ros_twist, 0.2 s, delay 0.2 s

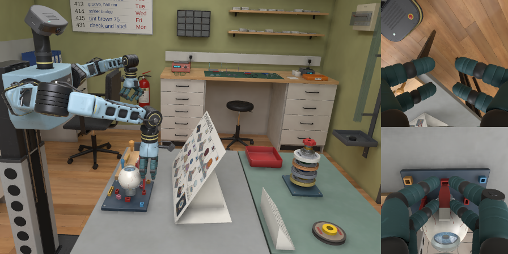R 525 -269 100, -3 0 -100, 0 -100 0, 10, tips 19 -14 131, 19 13 131, -19 14 131, -19 -14 131. L 335 343 202, 0 0 -100, 64 77 0, 20, tips 19 18 109, 19 -18 109, -19 -18 109, -19 18 109. Base. Camera 684 -1223 638, -1 94 -34, 100 3 3

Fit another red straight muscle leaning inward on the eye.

right_twist: {linear: {x: -0.004, y: -0.001, z: -0.014}, angular: {x: 0.00, y: 0.00, z: 0.00}}
right_gripper: {position: 0.011}
right_thumb: {thumb_x: 0.000, thumb_y: 0.000, thumb_z: 0.000}
right_index: {index_x: 0.000, index_y: 0.000, index_z: 0.000}
right_middle: {middle_x: 0.000, middle_y: -0.006, middle_z: -0.001}
right_ring: {ring_x: 0.000, ring_y: 0.000, ring_z: 0.000}
left_twist: {linear: {x: 0.000, y: 0.000, z: 0.000}, angular: {x: 0.00, y: 0.00, z: 0.00}}
left_gripper: {position: 0.020}
left_thumb: {thumb_x: 0.000, thumb_y: 0.000, thumb_z: 0.000}
left_index: {index_x: 0.000, index_y: 0.000, index_z: 0.000}
left_middle: {middle_x: 0.000, middle_y: 0.000, middle_z: 0.000}
left_ring: {ring_x: 0.000, ring_y: 0.000, ring_z: 0.000}
cmd_vel: {linear: {x: 0.000, y: 0.000}, angular: {z: 0.00}}
